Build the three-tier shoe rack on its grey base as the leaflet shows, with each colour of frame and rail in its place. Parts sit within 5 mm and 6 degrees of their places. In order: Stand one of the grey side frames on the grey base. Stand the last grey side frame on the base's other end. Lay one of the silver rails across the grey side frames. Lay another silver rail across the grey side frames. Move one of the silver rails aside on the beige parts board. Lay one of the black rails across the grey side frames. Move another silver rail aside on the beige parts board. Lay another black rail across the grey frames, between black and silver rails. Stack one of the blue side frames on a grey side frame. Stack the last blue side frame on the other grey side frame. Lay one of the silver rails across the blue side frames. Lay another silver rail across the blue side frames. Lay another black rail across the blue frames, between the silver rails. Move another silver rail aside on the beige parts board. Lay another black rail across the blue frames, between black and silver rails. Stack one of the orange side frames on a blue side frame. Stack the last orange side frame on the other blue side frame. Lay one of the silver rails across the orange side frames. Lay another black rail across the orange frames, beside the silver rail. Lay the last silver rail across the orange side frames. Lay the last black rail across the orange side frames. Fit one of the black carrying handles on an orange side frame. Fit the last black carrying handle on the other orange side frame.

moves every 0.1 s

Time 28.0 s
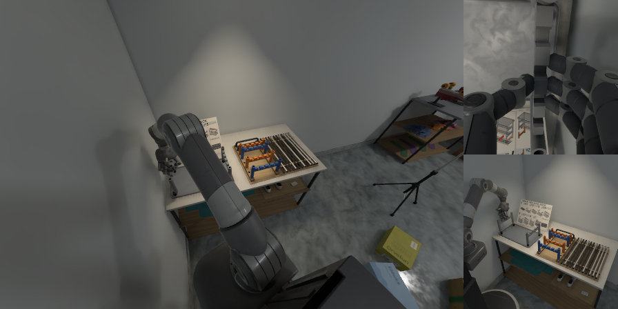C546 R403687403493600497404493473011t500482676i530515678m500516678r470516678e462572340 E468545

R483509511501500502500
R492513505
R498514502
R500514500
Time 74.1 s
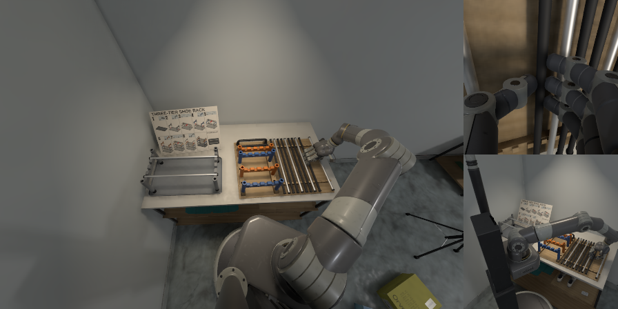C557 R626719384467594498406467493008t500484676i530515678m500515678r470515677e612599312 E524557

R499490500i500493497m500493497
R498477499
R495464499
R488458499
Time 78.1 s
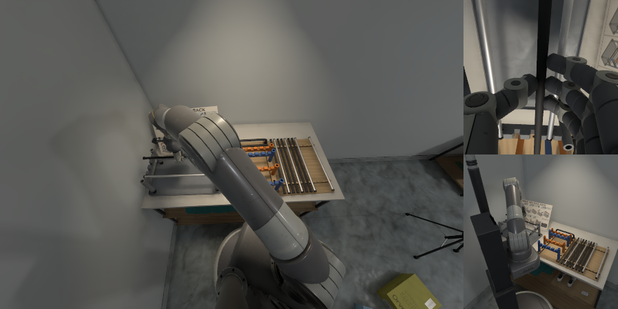C557 R429679364500600500495500600007t500484676i530515678m500515678r470515677e486565298 E524557

R500499500
hold
hold
hold
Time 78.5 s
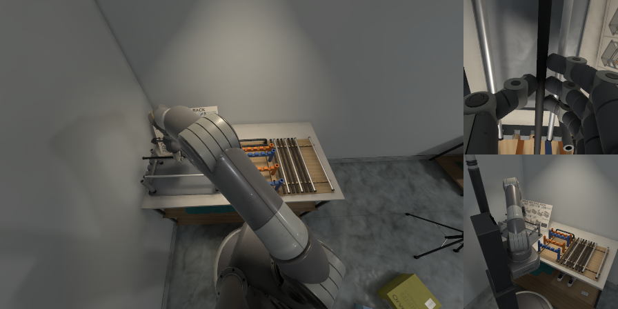C557 R429679364500600500495500600007t500484676i530515678m500515678r470515677e486565298 E524557

R500511498500501500500
R501521496
R501525496
R500522498
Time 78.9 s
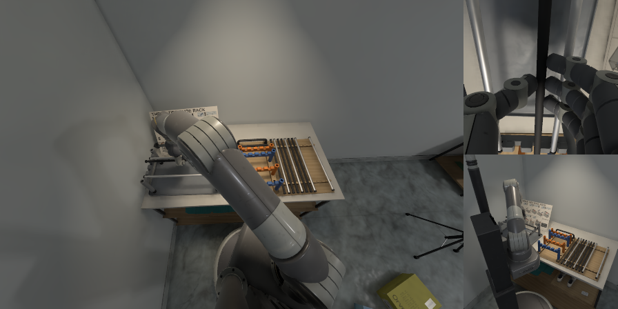C557 R429687363500600500496500600007t500484676i530515678m500515678r470515677e485567299 E524557

R500519499500500501500
R501517499
R501510499
hold
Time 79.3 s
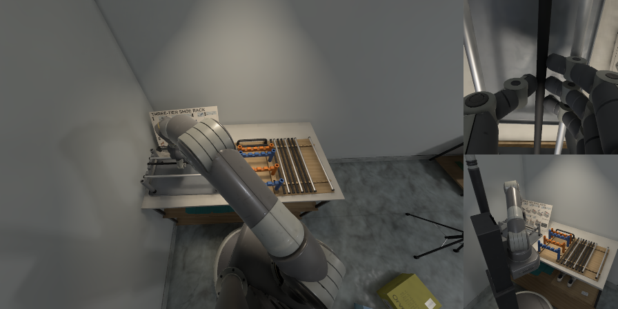C557 R429693363500600500496500600007t500484676i530515678m500515678r470515677e484570300 E524557

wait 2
R500500500t500509496i500495498m500494498r500494498
Rt500503499i500498499m500498499r500498499
Rt500499500i500501500m500501500r500501500
Rt500498500i500502500m500502500r500502500
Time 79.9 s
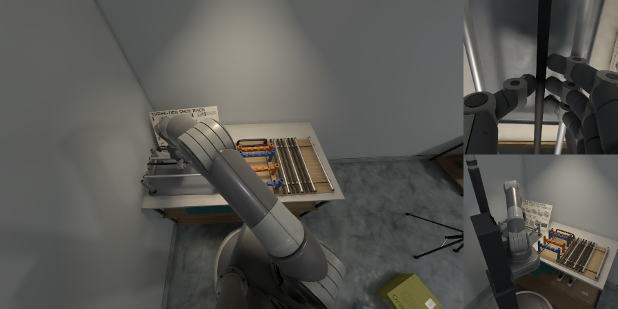C557 R429693363500600500496500600008t500483676i530515678m500515678r470515677e484570300 E524557

Rt500497500i500503500m500503500r500503500
hold
Rm500502500r500502500
Rm500502500
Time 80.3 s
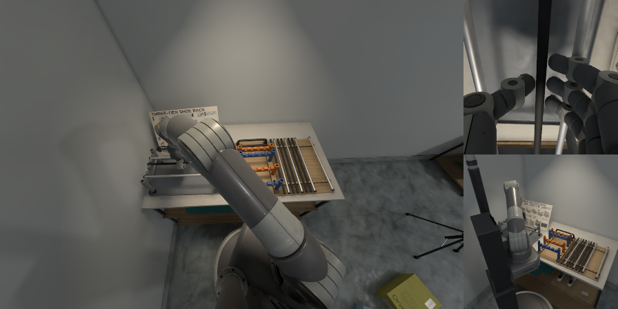C557 R429693363500600500496500600014t500481676i530518678m500518678r470518677e484570300 E524557

R500498500i500501500
R500489501
R501477500t500499500
R507468500500499500500
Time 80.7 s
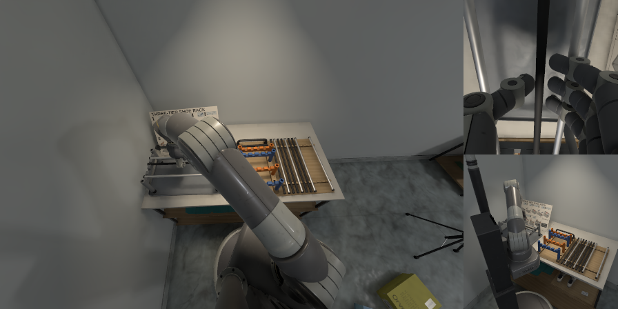C557 R429688363499600500496500600016t500480676i530518678m500519678r470518677e485568299 E524557

R515466501500498500500r500502501
R530471504501496500500m500499501r500500501
R544479504501494499500
R551487505501493499500m500499500e526475494
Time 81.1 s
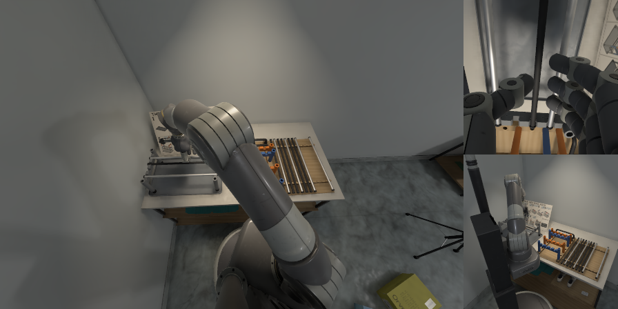C557 R441676364499600502490498599016t500480676i530518678m500519678r470519678e494556296 E524557

R553492505501492500500e526478496
R553497505501492500500
R554499506501492500500
R554501505501492500500
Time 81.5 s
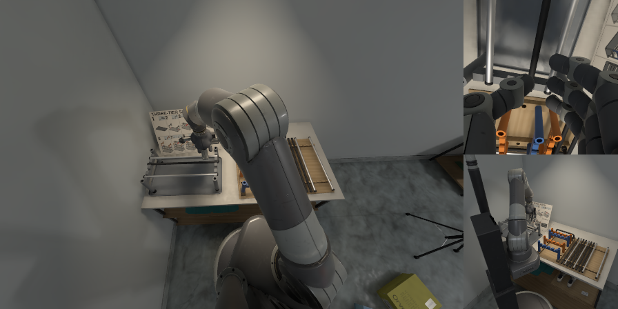C557 R462674366498600504479496598015t500479676i530518678m500518678r470519678e506547295 E524557

R554502505501492500500
R554502505502492500500
R554503505502491500500
R553503505502491500500
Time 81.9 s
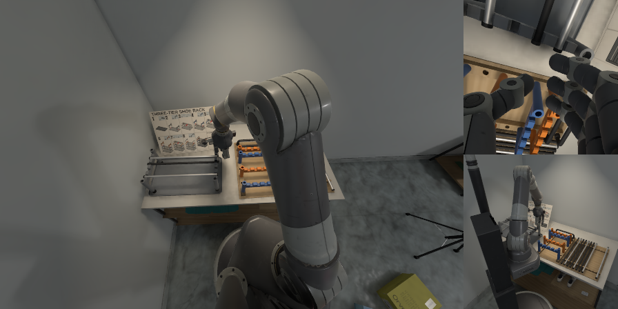C557 R488675369497600507465493593015t500479676i530518678m500518678r470519678e519541296 E524557

R554503506502490500500
R554503505501489500500
R554503505501489501500
R554503505502489501500
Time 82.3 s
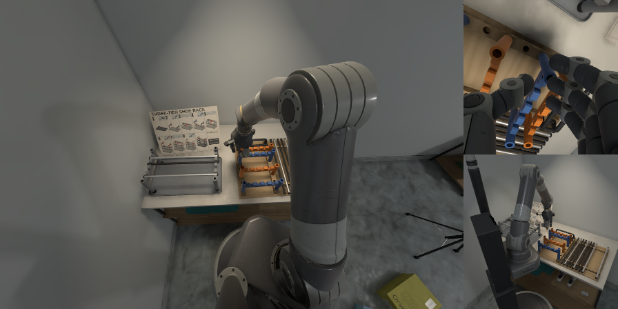C557 R512676372495600508450490586015t500479676i530518678m500518678r470518678e533539297 E524557

R554503505502488501500
R554503505502487501500
R554504506503486502500
R554505506503485502500
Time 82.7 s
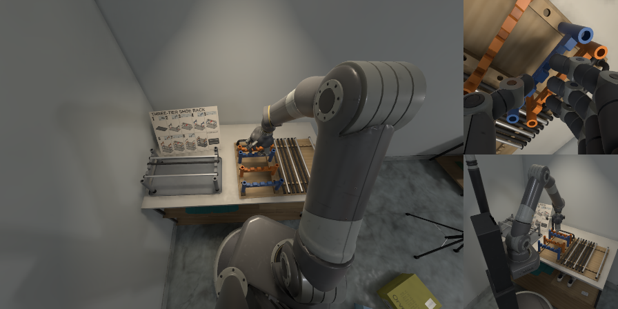C557 R533678374491599510436487576015t500479676i530518678m500518678r470518678e548539298 E524557

R555504505502485502500
R554505505502484502500
R554508505502484503500e539511505
R554510506502484503500
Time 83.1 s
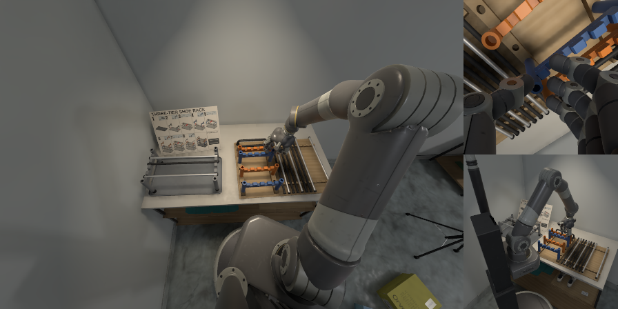C557 R560681377484598511419481556015t500479676i530518678m500518678r470518678e565542300 E524557

R553513506502483503500
R552516505502483503500
R551518505501484503500
R550520505501484503500
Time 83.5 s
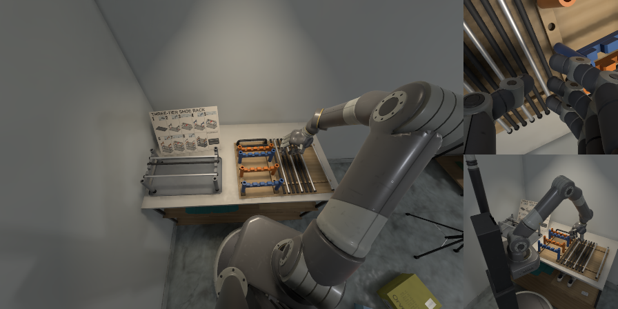C557 R582687379477597508409476533015t500479676i530518678m500518678r470518678e584552304 E524557

R549522505501485503500
R548525505501485503500
R547527505501485503500
R545528506501485503500
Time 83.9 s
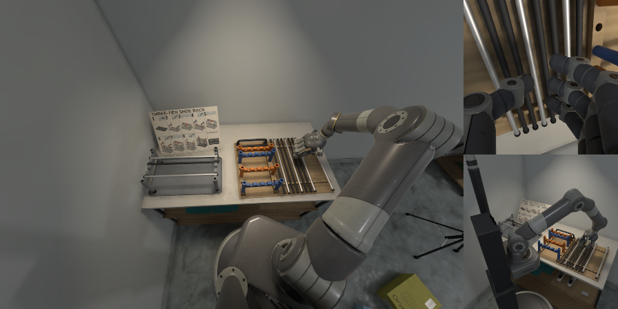C557 R604698382471596502405471510015t500479676i530518678m500518678r470518678e600569307 E524557

R541527505501486502500
R533523503501489501500
R523517502501493501500
R512509501500497500500
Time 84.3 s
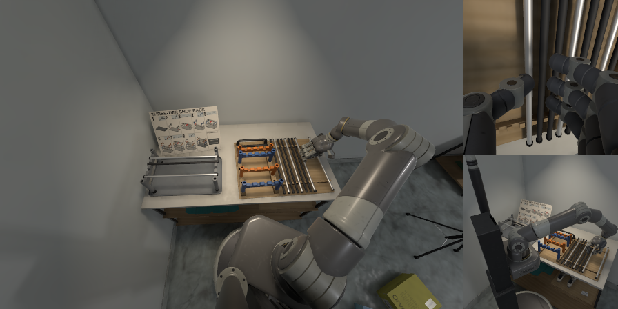C557 R618708383467594498406467493015t500479676i530518678m500518678r470518678e608586310 E524557

hold
hold
hold
R499507501
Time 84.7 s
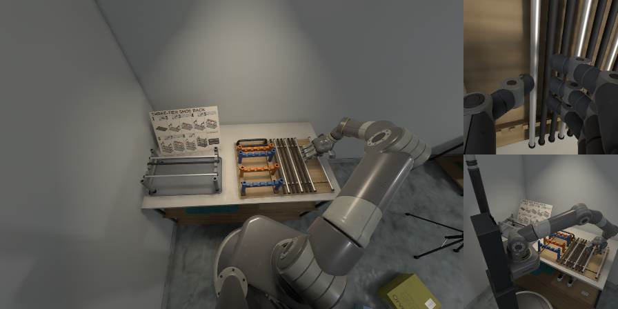C557 R619709383468595497406468493015t500479676i530518678m500518678r470518678e609587311 E524557

R498515501
R498518500
R500516500
R500515500
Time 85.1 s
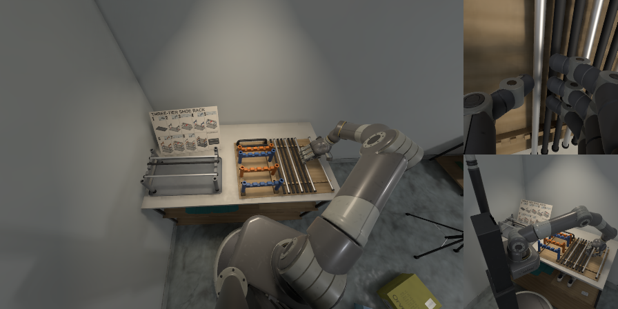C557 R619716384468595497406468493015t500479676i530518678m500518678r470518678e609592312 E524557

R500513500t500504500i500497500m500496500r500495500
R500509500t500505500i500496500m500495500
R499506500t500505500r500495500
Rt500501500i500497501m500501500r500502500
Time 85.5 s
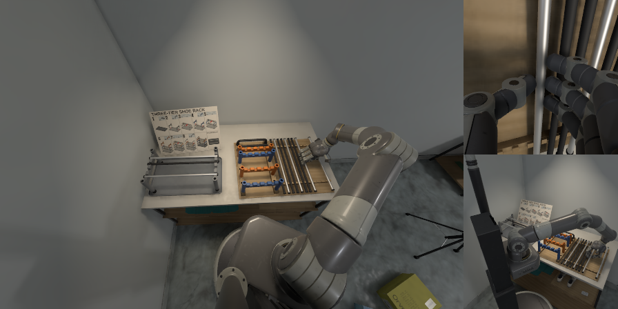C557 R619719384468595498406468493009t500482676i530515678m500515678r470515678e609595313 E524557

Rt500503498i500501500m500499499r500498499
Rt500509496i500498499m500496498r500495498
Rt500514494i500495498m500493498r500492498
R499500500t500514494i500494498r500492497
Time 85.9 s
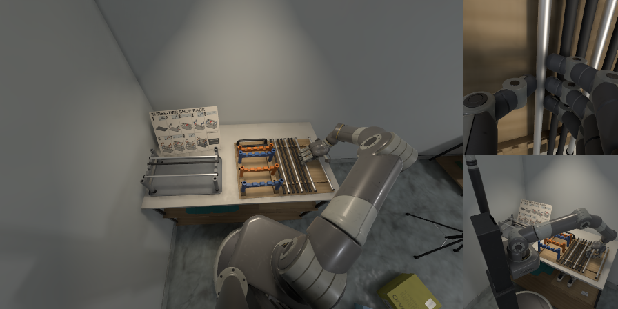C557 R619719384468595498406468493008t500484675i530515677m500514677r470514678e609595313 E524557

R500492500m500493498
R502483500500500499500
R508482500501500495500
R514489500501500491500
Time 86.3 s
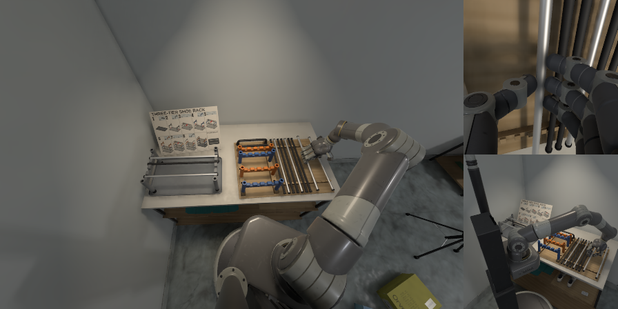C557 R621714384473596498404473493007t500484675i530515678m500514678r470514678e609590312 E524557

R519496502500500488500
R522499503500500486500
R518503502501500488500
R513507501501500491500
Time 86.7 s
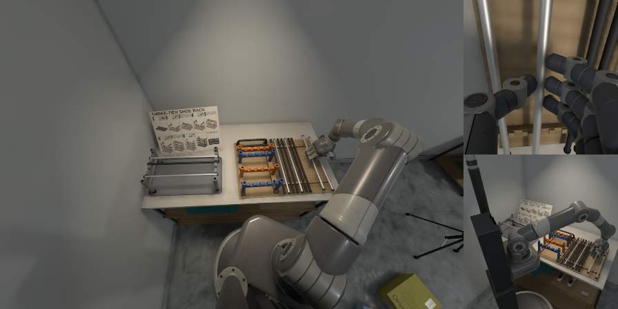C557 R630714385490599500401490493007t500484675i530515678m500514678r470514678e604586314 E524557

R507512500
R502515500500499498500
R501510500
R500503500
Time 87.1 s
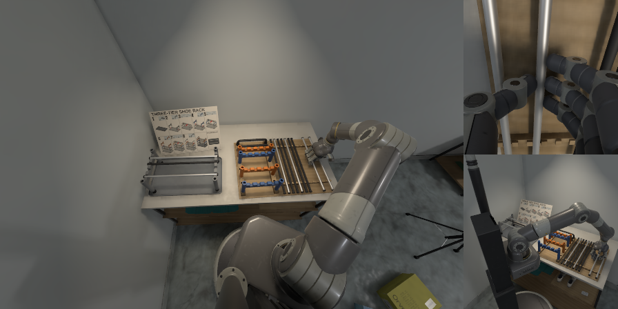C557 R631719385493600499401493492007t500484675i530515678m500514678r470514678e604588315 E524557

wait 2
Rt500510496i500495498m500495498r500495498
Rt500503499i500498500m500498500r500498500
Rt500499500i500501500m500501500r500501500
Rt500498500i500502500m500502500r500502500
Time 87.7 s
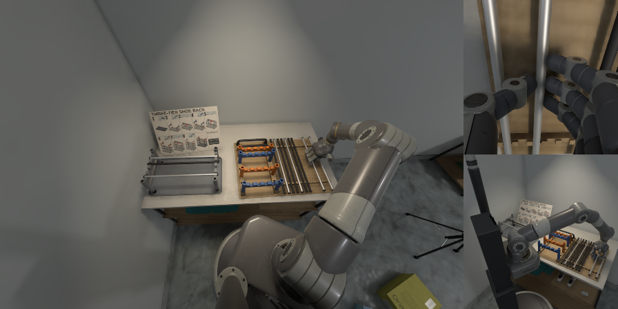C557 R631719385493600500401493492009t500483676i530515678m500515678r470515678e604588315 E524557

Rt500497500i500503500m500503500r500503500
hold
Ri500501500r500501500
Ri500501500m500501500r500501500
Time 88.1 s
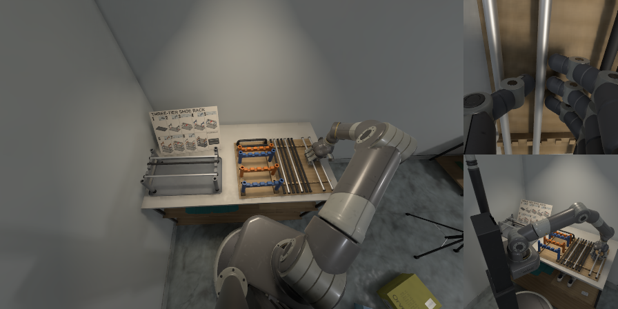C557 R631719385493600500401493492014t500480676i530518678m500518678r470517678e604588315 E524557

R500498500t500499500m500501500r500501500
R500489500
R498480500500500501500r500501500
R490479499500500504500e497486496
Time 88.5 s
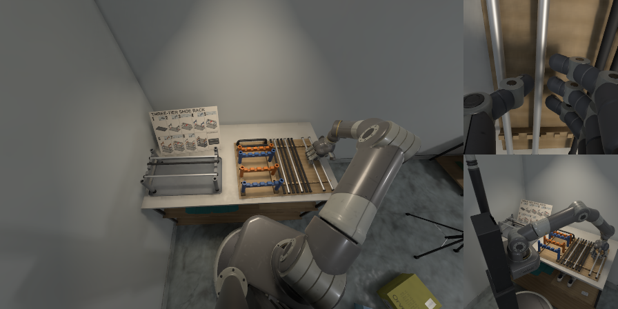C557 R631716385493600500401493492016t500479676i530518678m500518678r470518678e603585314 E524557

R481483498499500508500
R471489497499500512500
R466494497499500515500m500499500r500499500
R469497497499500513500
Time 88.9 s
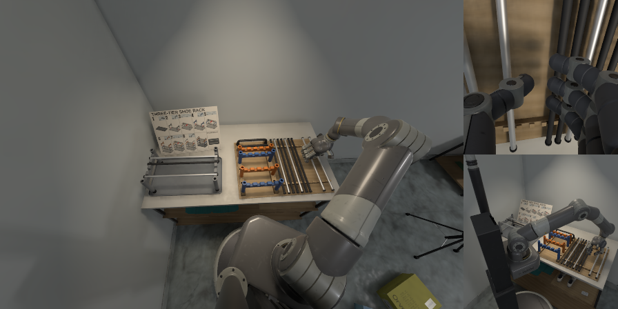C557 R619709384477597499403477492016t500479676i530518678m500519678r470519678e605582312 E524557

R477499498499500510500
R488499499499500506500
hold
R500500500
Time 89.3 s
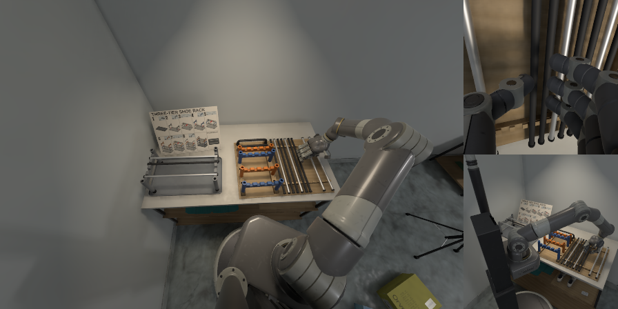C557 R612709383468595497406468492015t500479676i530518678m500518678r470518678e606584311 E524557

hold
R500502500
R499508499
R498514499
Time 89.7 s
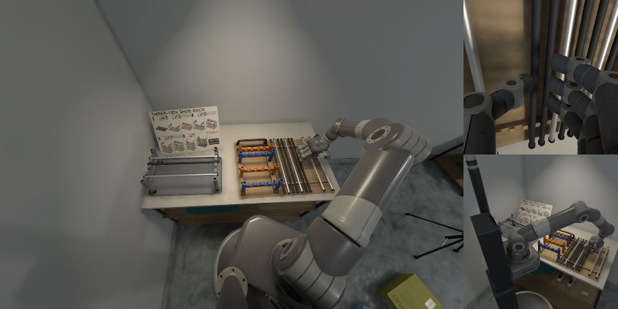C557 R612710383468595497406468492015t500479676i530518678m500518678r470518678e606585312 E524557

R498517499
R500516500
R500515500
R500514500t500504500i500496500m500496500r500496500
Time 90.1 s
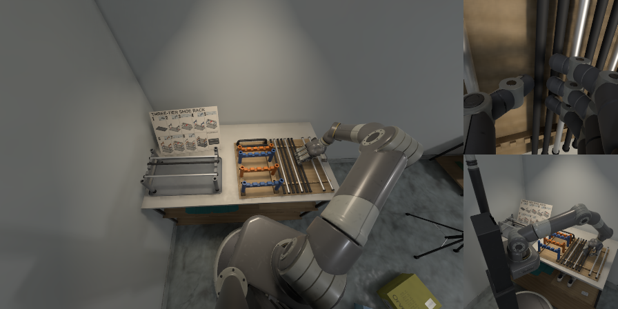C557 R612717383468595497406467492015t500479676i530518678m500518678r470518678e607590313 E524557

R500509500t500505500i500495500m500495500r500495500
R499506499m500495500r500495500
R499503500t500499500i500500501m500502500r500501500
Rt500505498i500499499m500498499r500498499
Rt500510496i500496498m500495498r500495498
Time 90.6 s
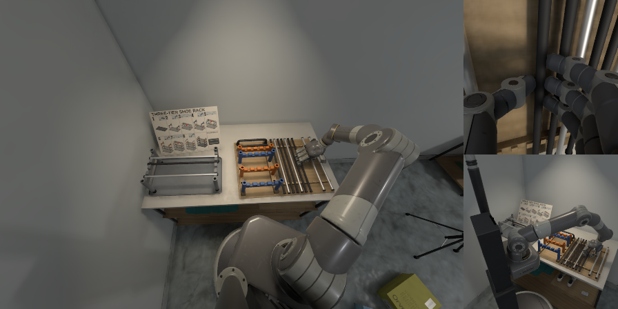C557 R612719383468595498406467492010t500481676i530515678m500514678r470514678e608591314 E524557

Rt500514494i500494497m500493497r500493497
R499500500
R499491499i500494498m500493498r500493498
R499478499
